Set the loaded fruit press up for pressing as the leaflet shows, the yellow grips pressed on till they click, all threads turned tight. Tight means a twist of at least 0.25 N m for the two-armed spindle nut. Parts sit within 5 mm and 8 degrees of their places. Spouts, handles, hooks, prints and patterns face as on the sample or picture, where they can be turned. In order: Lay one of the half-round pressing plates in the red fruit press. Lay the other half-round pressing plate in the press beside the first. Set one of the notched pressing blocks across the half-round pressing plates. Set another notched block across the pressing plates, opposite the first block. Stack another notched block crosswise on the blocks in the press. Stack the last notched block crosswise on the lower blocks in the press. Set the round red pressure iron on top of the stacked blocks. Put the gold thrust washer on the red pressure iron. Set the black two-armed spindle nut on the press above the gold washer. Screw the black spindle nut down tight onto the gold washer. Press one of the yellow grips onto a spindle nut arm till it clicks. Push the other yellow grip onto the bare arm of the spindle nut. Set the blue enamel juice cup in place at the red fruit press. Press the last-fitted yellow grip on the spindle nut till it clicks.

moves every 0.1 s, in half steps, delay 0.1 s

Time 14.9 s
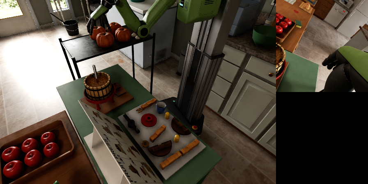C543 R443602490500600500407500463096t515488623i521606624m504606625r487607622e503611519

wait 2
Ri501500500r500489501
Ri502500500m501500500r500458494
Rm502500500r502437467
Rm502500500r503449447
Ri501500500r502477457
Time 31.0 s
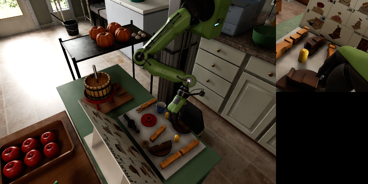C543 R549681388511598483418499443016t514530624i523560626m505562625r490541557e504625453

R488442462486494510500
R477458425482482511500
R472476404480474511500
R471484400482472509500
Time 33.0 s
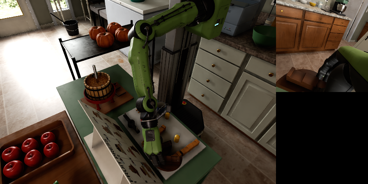C543 R518660325529594483488486402016t515530624i523561626m505562625r490543556e502575415

R442452490508482500500
R437446495508482500500
R432440500507482502500
R427432506505484503500
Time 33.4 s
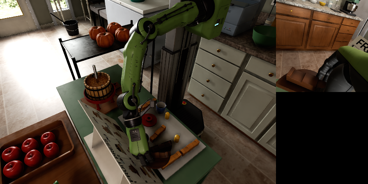C543 R506650324530595493502492400016t515530624i523561626m505562625r490543556e504571412

R427428512503484503500
R426424518500484506500
R427422522498486507500
R430422526496488507500
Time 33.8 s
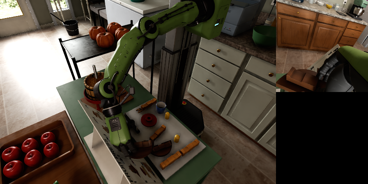C543 R490635326527596497513493401016t515530624i523561626m505562625r490543556e505570411

R432422531494490510500
R433424535492490510500
R435426539490490511500
R442430541488492511500
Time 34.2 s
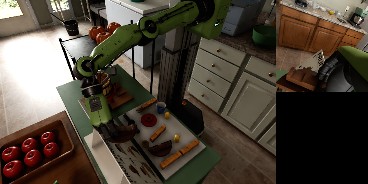C543 R475619332521598494521489403016t515530624i523561626m505562625r490543556e505570411

R455442536490494511500
R468458529494496508500
R485478516497498505500
R496492507
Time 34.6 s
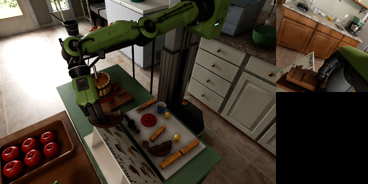C543 R466608339515598489526485405016t515530624i523561626m505562625r490543556e504571412

hold
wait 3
R504498499
hold
R502498500500500500500
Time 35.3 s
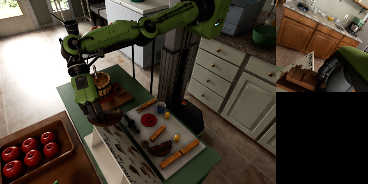C543 R466608339515598489526485405016t515530624i523561626m505562625r490543556e504571412

hold
hold
R502494501
R502482501e500484500
R502466501e500468500
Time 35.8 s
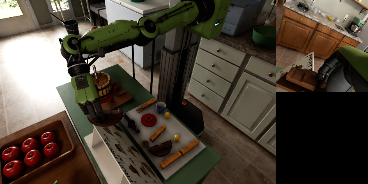C543 R466607339515598489527485405016t515530624i523561626m505562625r490543556e505570412

R500450502e500456500
R500446502e502454500
R500450500e500454500
R500456500t504529489e500456500
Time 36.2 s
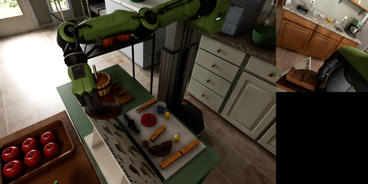C543 R466597339515598489526485405016t515530624i523561626m505562625r490543556e505563412

R500458500e500456500
R500462502e499458502
R500472502e497464503
hold
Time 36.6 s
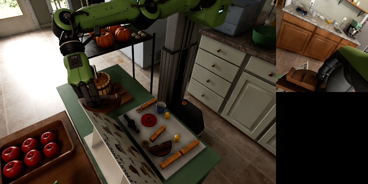C543 R466589339515598489527485405016t514530624i523561626m505562625r490543556e505553412

hold
R502500500
hold
hold
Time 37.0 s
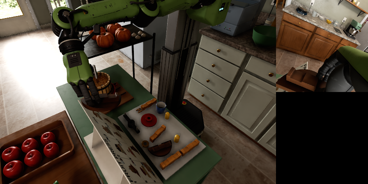C543 R466589339515598489527485405016t514530624i523561626m505562625r490543556e504551412

B502500500
B508500498
B518500495
B529500492
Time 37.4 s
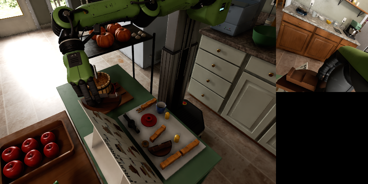C543 R466588339515598489526485405016t514530624i523560626m505562625r490543556e505551411

B539500490
B549499487
B557499484
R502500499500500500500 B562499483
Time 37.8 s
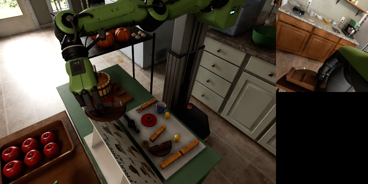C543 R471588328515598488523485404016t514530624i523560626m505562625r490543556e511551401

B567499484
B570499482
B571499482
B570499482
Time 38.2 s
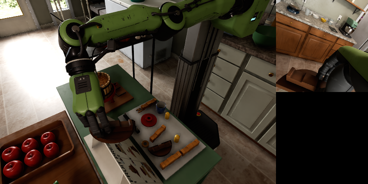C543 R478589311514598488518485403016t514530624i523561626m505562625r490543556e521551383

B566499482
B562499483
B556499485
B549499488
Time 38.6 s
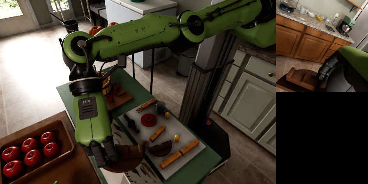C543 R484589295514598487513485402016t514530624i523561626m505562625r490543556e531551364

R501498502 B539499490
B529500493
B519500496
hold
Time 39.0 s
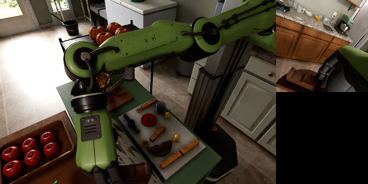C543 R487589285513598487511485402016t514530624i523561626m505562625r490543556e536551352

B500500492
B494500482
R497498508 B492500468
B489500455
